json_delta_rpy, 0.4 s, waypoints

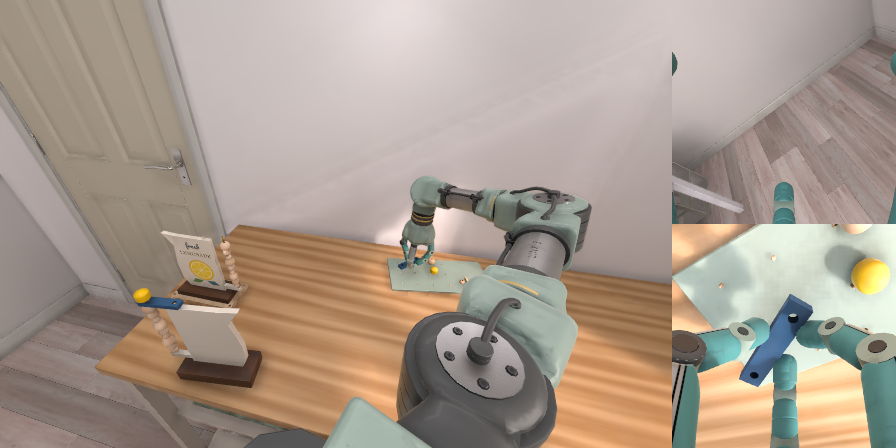R 211 -714 839, 0 0 -100, -90 44 0, 21, tips 0 -20 146, 15 10 146, -15 10 145. L 379 486 1234, 97 4 -25, 6 -100 4, 142, tips 0 82 147, 71 -41 147, -71 -41 147. Base. Head -56 33. Camera 72 -75 1372, 47 -70 -54, -83 -56 0

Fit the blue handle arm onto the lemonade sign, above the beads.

{"right": {"position": {"x": 93.2, "y": 91.4, "z": 82.9}, "rotation": {"roll": -0.1, "pitch": -0.1, "yaw": -11.4}, "grip": 0.04, "thumb": {"thumb_x": 0.0, "thumb_y": 4.5, "thumb_z": -1.6}, "index": {"index_x": -1.4, "index_y": -3.5, "index_z": -1.1}, "middle": {"middle_x": 1.0, "middle_y": -4.0, "middle_z": -1.0}}, "left": {"position": {"x": 0.2, "y": 0.4, "z": -0.3}}, "base": {"forward": 0.0, "left": -0.1, "turn_left": 0.0}}
